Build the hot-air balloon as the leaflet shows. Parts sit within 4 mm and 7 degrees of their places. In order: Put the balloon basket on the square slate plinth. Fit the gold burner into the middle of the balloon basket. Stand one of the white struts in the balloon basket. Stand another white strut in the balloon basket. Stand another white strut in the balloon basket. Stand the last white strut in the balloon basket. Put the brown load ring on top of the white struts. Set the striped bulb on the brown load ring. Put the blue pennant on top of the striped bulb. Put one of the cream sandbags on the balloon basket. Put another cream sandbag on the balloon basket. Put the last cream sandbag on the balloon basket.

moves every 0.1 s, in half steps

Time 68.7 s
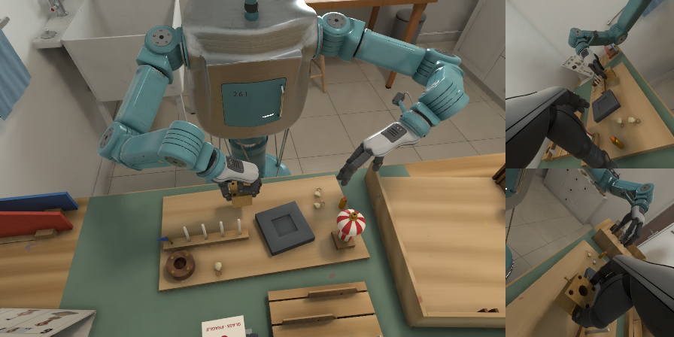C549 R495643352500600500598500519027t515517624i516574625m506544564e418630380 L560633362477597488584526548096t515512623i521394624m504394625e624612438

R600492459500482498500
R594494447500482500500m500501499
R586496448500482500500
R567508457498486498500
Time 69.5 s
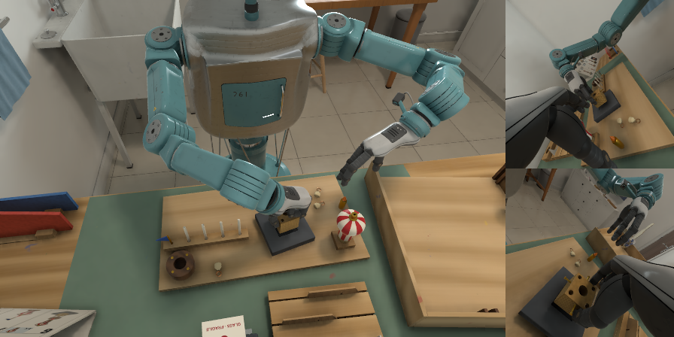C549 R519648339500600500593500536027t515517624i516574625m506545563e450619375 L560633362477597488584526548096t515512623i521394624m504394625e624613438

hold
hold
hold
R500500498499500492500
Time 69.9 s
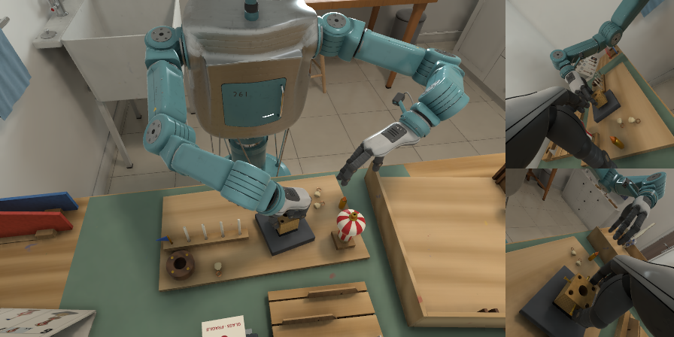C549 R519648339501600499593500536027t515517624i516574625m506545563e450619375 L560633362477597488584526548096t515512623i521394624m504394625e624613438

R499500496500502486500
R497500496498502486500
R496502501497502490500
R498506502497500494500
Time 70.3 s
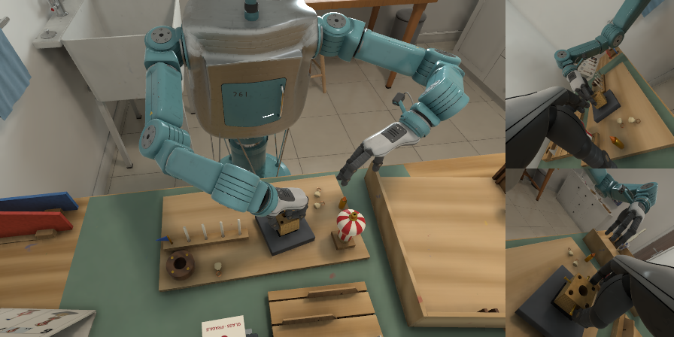C549 R519648339509600498593492535027t515517624i516574625m506545563e446623376 L560633362477597488584526548096t515512623i521394624m504394625e624613438

R500508500
R498504500
R494502503
R492500503
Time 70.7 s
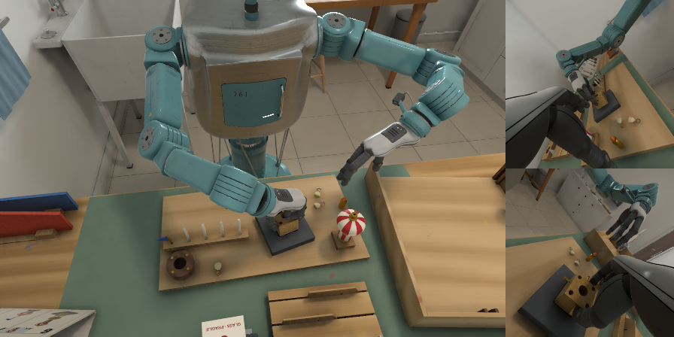C549 R518649339510599497593492536027t515517624i516574625m506545563e445624376 L560633362477597488584526548096t515512623i521394624m504394625e624613438

R494500503
R498502500503500504500
R502506500505500509500
R504508498506500511500
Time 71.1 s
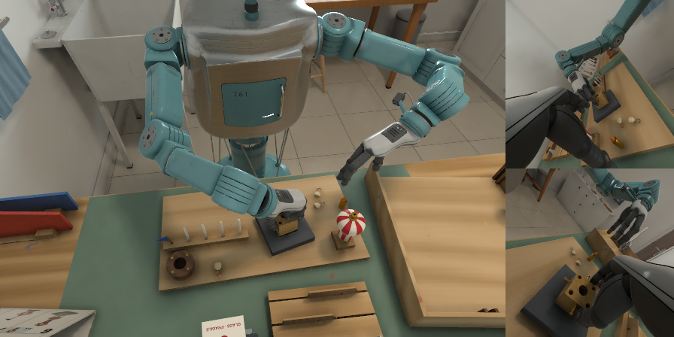C549 R518650339506600500593494536027t515517624i515574625m506545563e446623376 L561633362477597488584526548096t515512623i521394624m504394625e624613438

R504508498504500512500
R504506499503500510500
R504506499503500508500
hold
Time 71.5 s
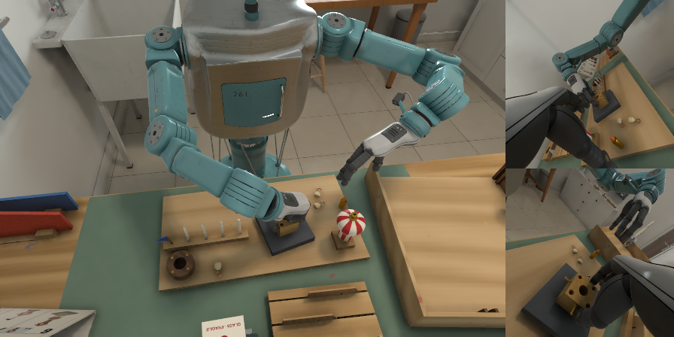C549 R518651339500600502594499535027t515517624i515574625m506545563e450620376 L560633362477597488584526548096t515512623i521394624m504394625e624613438

hold
hold
Rt502511498i501489498 L515488506
Rt501500500i500499500 L534478516
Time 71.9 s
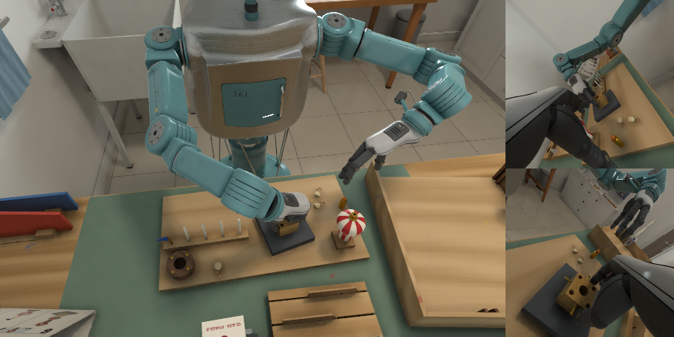C549 R518651339500600502593499536028t515517624i515574625m506545563e451620376 L563632363477597488584526548096t515512623i521394624m504394625e624612438

Rt500499500i500501500 L564482528
Rt500499500i500501500 L586494537
R500500500t500498500i500502500 L592500540
R500496500t500498500i500502500 L584500539500500500500
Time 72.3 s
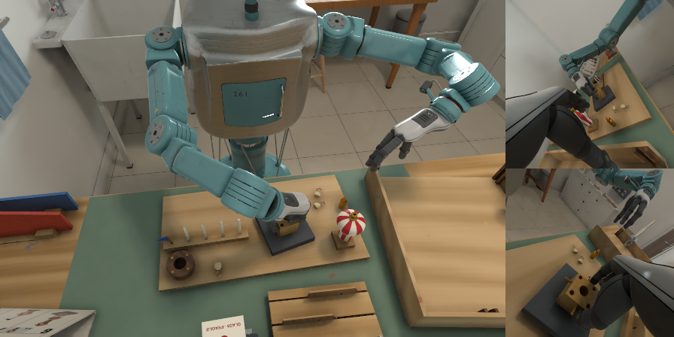C549 R518651339500600502593499536031t515514624i515577625m506545563e451620376 L580630371477596487584526548096t515512623i521394624m504394625e628610450

R500480500t500492500i500509500m500499504 L569504531
R502462500t500493500m500498507 L553508523
R509454505500506500500m500498507 L532514514
R522456511500512498500t501499500m500500506 L513516506
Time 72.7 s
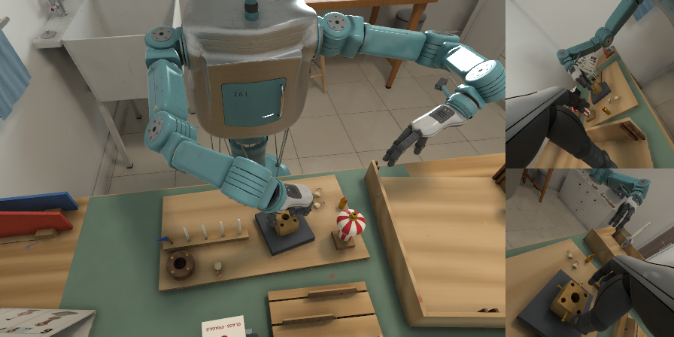C549 R519645339500600502594500534041t514508624i515585625m506542569e451617375 L589632375477596487584526548096t515512623i521394624m504394625e630609458

R552472526500520498500m500501505e506496501 L502510500
R580490540499528496500 Le500494502
R595502550499530496500 L500502500
R595502550499530496500e532510510
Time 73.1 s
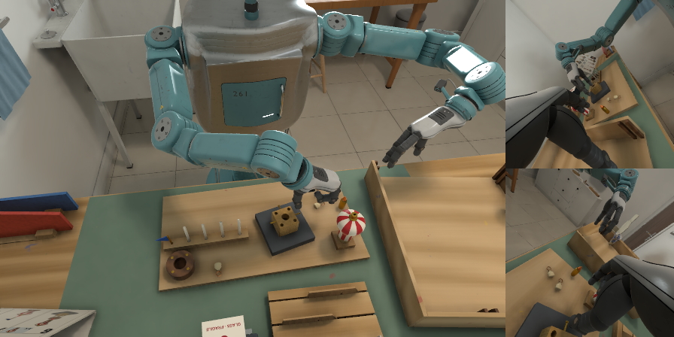C549 R537641348502600501599497514042t516508624i515585625m506543574e455618376 L590633375477597487584526548096t515512623i521394624m504394625e630608458

R589502547499530496500e525490503
R580502542499528496500e520472499
R565504536499522496500e518470502
R550508526499516496500e516480502
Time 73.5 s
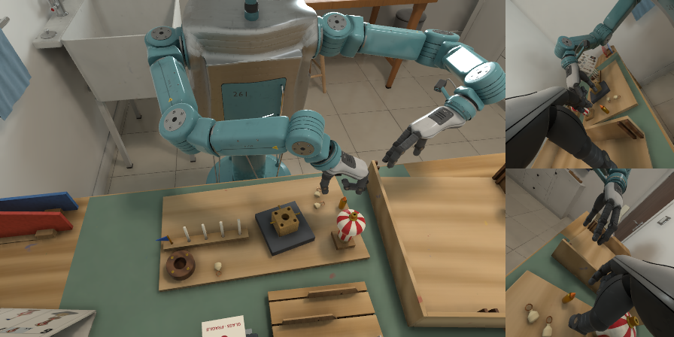C549 R552642356504600500600496495042t516508624i515585625m506543574e460614377 L590633375477597487584526548096t515512623i521394624m504394625e630608458

R528514514500512498500e506490501
R511516507500508498500e498496498
R502510500
L500500500
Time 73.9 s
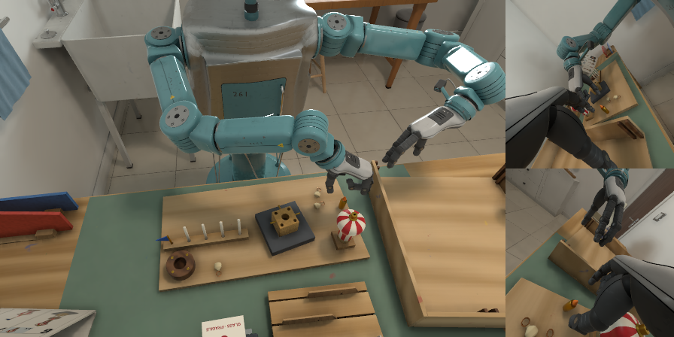C549 R555645358506600500599494491042t516508624i515585625m506543574e461612377 L590633375477597487584526548096t515512623i521394624m504394625e630608458

hold
hold
R498510500t500503500i500497500
R498520500t500508500i500492500e496498497
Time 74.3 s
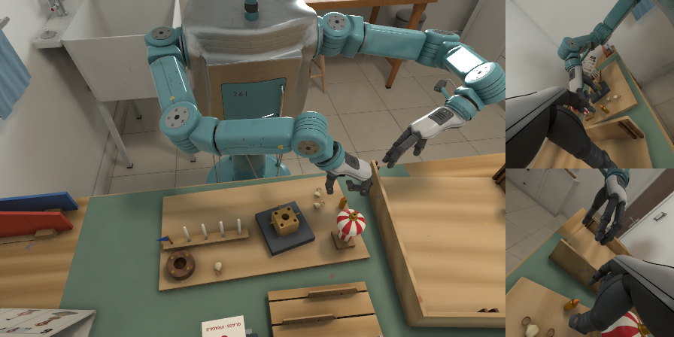C549 R555646358506600500599494491039t516509624i515584625m506543574e461613377 L590633375477597487584526548096t515512623i521394624m504394625e630608458

R500526500t500512500i500488500e494498497
R500524500t500511500i500488500e496500499
R498526500t500509500i500493500e496504499
R498526500t500507500i500495500e496502499
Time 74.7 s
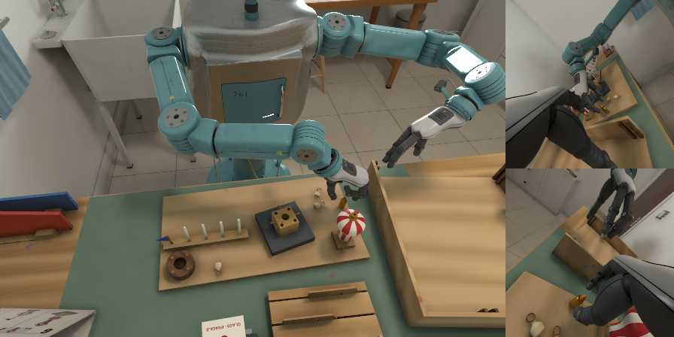C549 R555652358506600500599494491021t515522624i515572625m506543574e459613377 L590633375477597487584526548096t515512623i521394624m504394625e630608458

R500520500t500502500i500496500e498500500
R500514500t500503500e500496498
R500508500t500505499i501493499
Rt500501500i500499500
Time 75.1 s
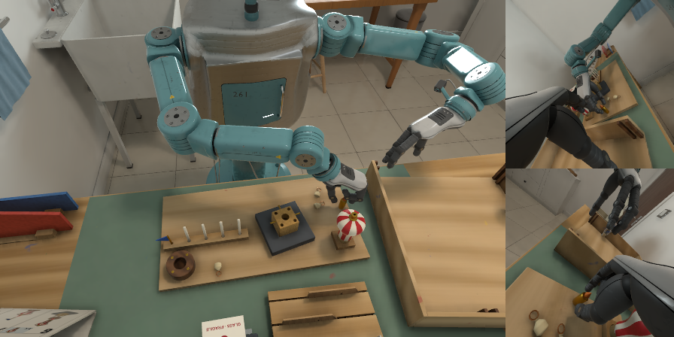C549 R555654357506600500599494491013t515526624i516566625m506543574e459613376 L590633375477597487584526548096t515512623i521394624m504394625e630608458

Rt499500500
hold
Rt500502500i500497500
Rt500504500i500495500
Rt500504500i500495500
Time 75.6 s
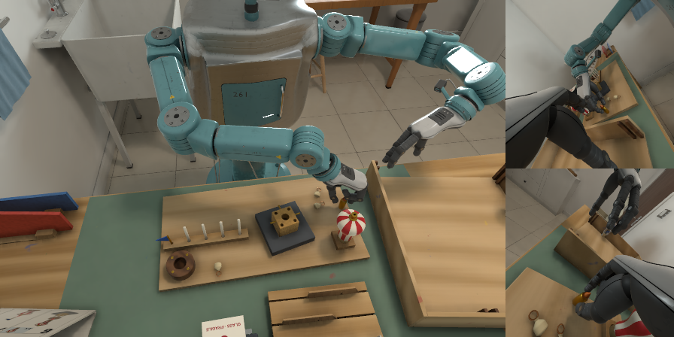C549 R555654357506600500599494491010t515528624i516564626m506543574e459612376 L590633375477597487584526548096t515512623i521394624m504394625e630608458

Rt500504500i500495500
Rt500504500i500495500
Rt500504500i500494500
Rt500504500
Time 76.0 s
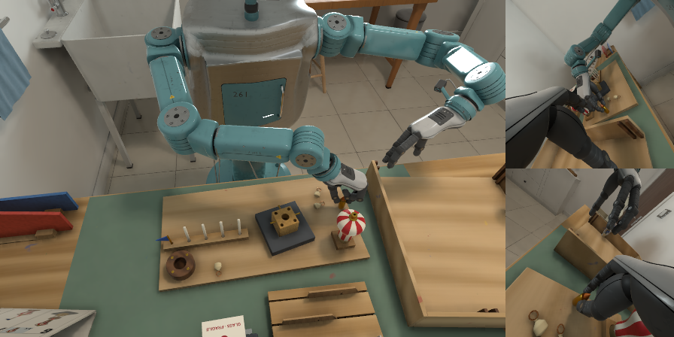C549 R555654357506600500599494491005t515532625i515560626m506543574e459612376 L590633375477597487584526548096t515512623i521394624m504394625e630608458

Ri501495498
Rt501507498i502491497m500500497
Rt501511496i502488495
R500498500t501512496i501489496m500500497
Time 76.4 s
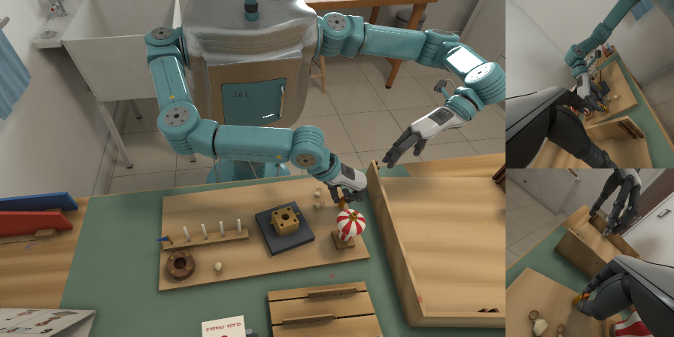C549 R555654357506600500599494491004t515532624i516558625m506544571e459612376 L590633375477597487584526548096t515512623i521394624m504394625e630608458

R500478500500504500500t501513496i501488496m500500497e500480498
R496456499500510500500m500500497e495464495
R479440493500518500500i502488496m500500497e476458489
R459438483500524500500
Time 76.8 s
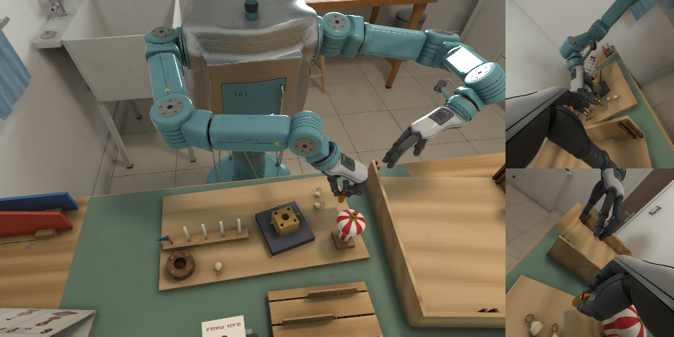C549 R552645356505600499598494481004t515532624i516558625m506544568e457607375 L590633375477597487584526548096t515512623i521394624m504394625e630608458

R434452470500528500500m500500497
R415470465500530500500
R406482460500530500500
R406484460500530500500t502513496m500500497e419484496
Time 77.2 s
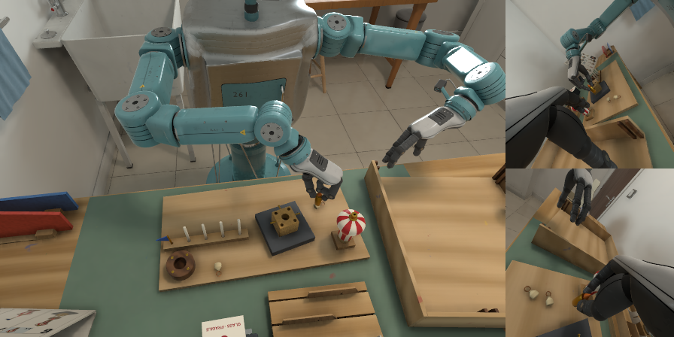C549 R534639349506600497592494460004t515532624i516558625m506544566e441602372 L590633375477597487584526548096t515512623i521394624m504394625e630608458

R415484465500526502500e428482501
R425486469500524502500e438488504
R438494474500520500500e450496504
R453500480500516500500e462498505
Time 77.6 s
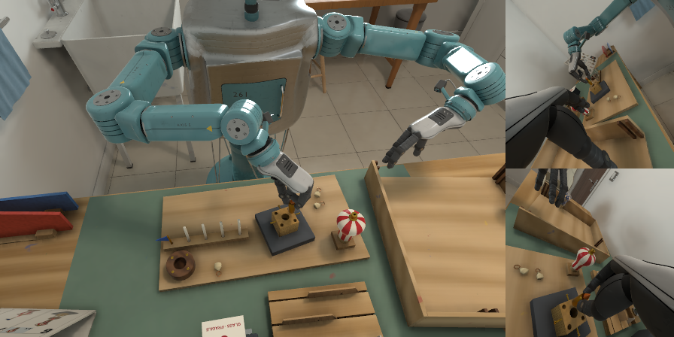C549 R519636342505600497584494446003t515532624i516558625m506544563e427600373 L590633375477597487584526548096t515512623i521394624m504394625e630608458

R472508489500510500500
R491512495500506502500
R500510498
R500504500
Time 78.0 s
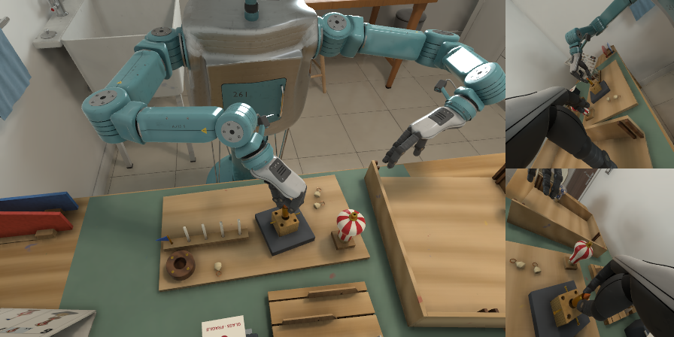C549 R517638341504600497581495442003t515532624i516558625m506544563e424600373 L590633375477597487584526548096t515512623i521394624m504394625e630608458

hold
hold
hold
R504504499502500502500
R504506497504500501500
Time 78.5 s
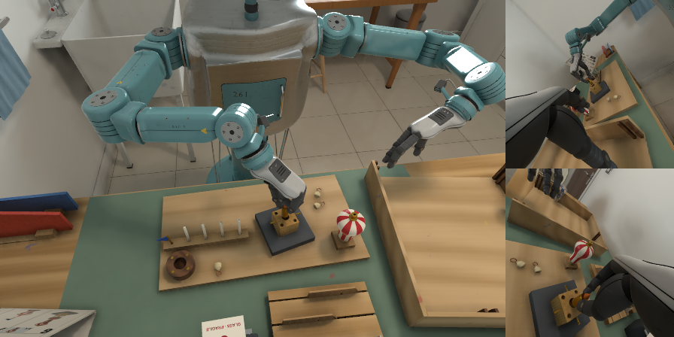C549 R517638341504600497581495442003t515532624i516558625m506544563e425600373 L590633375477597487584526548096t515512623i521394624m504394625e630608458

R504508497504500503500
R502510500
R502510500502500502500
R500512500
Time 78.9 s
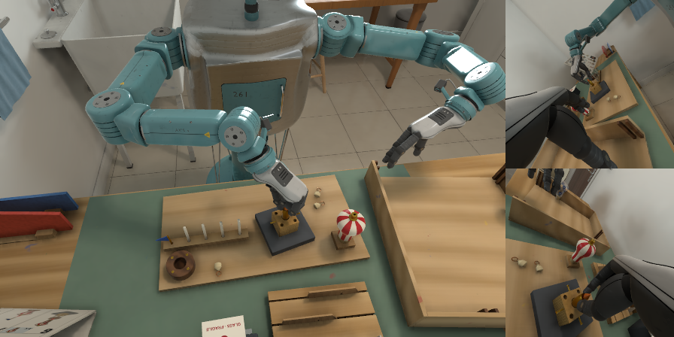C549 R517640341502600500582498442003t515532624i516558625m506544563e426601373 L590633375477597487584526548096t515512623i521394624m504394625e630608458

R500512500
R500512500
R500510500
R500510500
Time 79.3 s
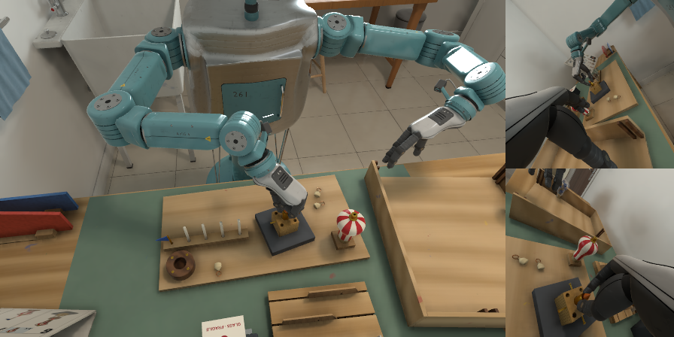C549 R517643341502600500582498442003t515532624i516558625m506544563e426602373 L590633375477597487584526548096t515512623i521394624m504394625e630608458

R500510500
R500510500
hold
hold
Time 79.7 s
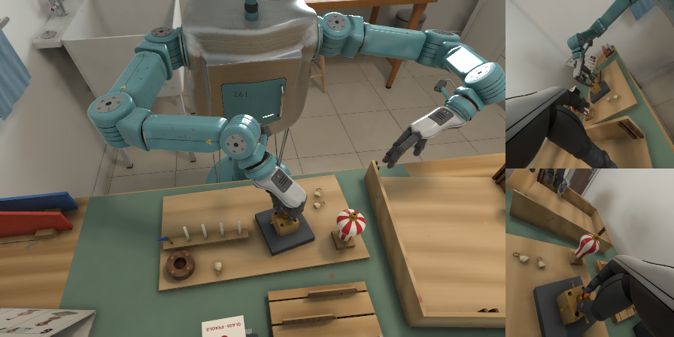C549 R517645341502600500582498442003t515532624i516558625m506544563e426603373 L590633375477597487584526548096t515512623i521394624m504394625e630608458

hold
Rt501506498i501494498
Rt500499500i500499500
Ri500501500
Rt500499500i500502500
Rt500498500i500502500
R500498500t500497500i499503500
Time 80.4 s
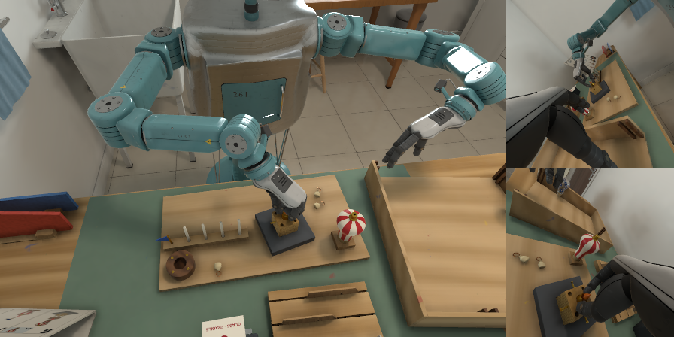C549 R517645341502600500582498442008t515529624i516560626m506544563e426603373 L590633375477597487584526548096t515512623i521394624m504394625e630608458

R500482500t500494500i499508500m500500503
R500462500t501496500m500499504
R498448500500504500500t501499500m500498505
R488448500500506498500m500500507
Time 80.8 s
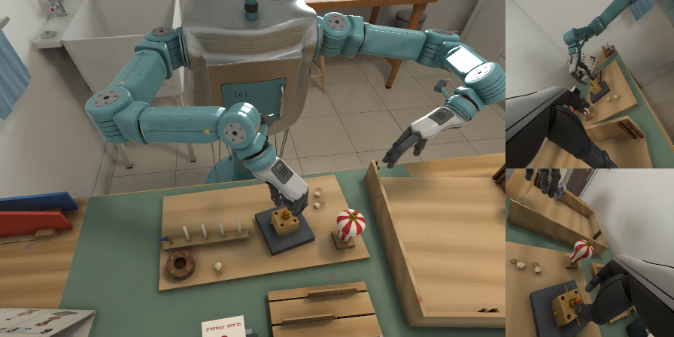C549 R517636341502600500581498441014t515526624i515568626m506542568e426600373 L590633375477597487584526548096t515512623i521394624m504394625e630608458

R455468492498514498500e457478510
R417490485498522498500
R403502484498524498500m500500502
R409506486498522498500m500500502
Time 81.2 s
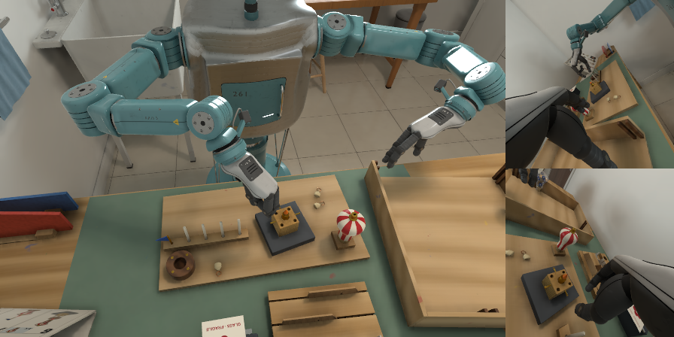C549 R500634338504600497571495430014t515526624i515568626m507543573e414598376 L590633375477597487584526548096t515512623i521394624m504394625e630608458

R428510487498518500500
R444512489500514500500
R467516494500510500500
R488516498
